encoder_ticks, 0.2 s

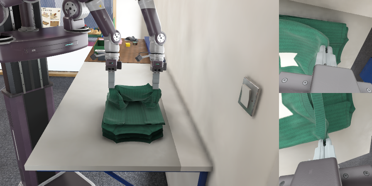R joints -61 60 7 85 -23 36 40, 316 175 198, 16 -18 -97, 64 -73 24, 4. L joints 23 43 29 85 39 23 -18, 476 310 200, 17 -19 -97, 64 -72 26, 3. Torso joints 899. Base. Camera 1054 -552 632, -56 72 -41, 77 63 5
1348,2725,2123,3013,1788,2457,2502,4,2313,2540,2379,3010,2492,2309,1844,3,899,0,0,2048

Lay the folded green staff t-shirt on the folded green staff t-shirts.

1361,2721,2127,3020,1787,2444,2493,4,2299,2549,2370,3009,2479,2304,1870,3,899,0,0,2048
